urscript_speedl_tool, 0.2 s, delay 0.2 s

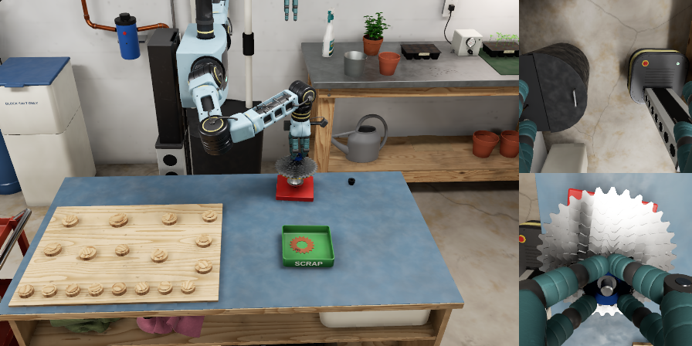R 133 871 1375, -1 100 0, 10 0 -100, 0, tips 19 -5 126, 19 8 130, -19 17 130, -19 -15 129. L 138 634 2154, 0 100 0, -1 0 -100, 112, tips 19 66 131, 19 -66 131, -19 -66 131, -19 66 131. Base. Camera 1031, 0 57 82, 100 0 0

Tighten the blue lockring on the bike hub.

speedl(in_tool([0.002, 0.001, -0.002, 0.02, 0.00, 0.62]), a=5) # right
rq_move(255) # right
set_thumb([0.000, 0.000, 0.000]) # right
set_index([0.000, 0.000, 0.000]) # right
set_middle([0.000, 0.000, 0.000]) # right
set_ring([0.000, 0.000, 0.000]) # right
speedl(in_tool([0.000, 0.000, 0.000, 0.00, 0.00, 0.00]), a=5) # left
rq_move(0) # left
set_thumb([0.000, 0.000, 0.000]) # left
set_index([0.000, 0.000, 0.000]) # left
set_middle([0.000, 0.000, 0.000]) # left
set_ring([0.000, 0.000, 0.000]) # left
set_base([0.000, 0.000, 0.00])
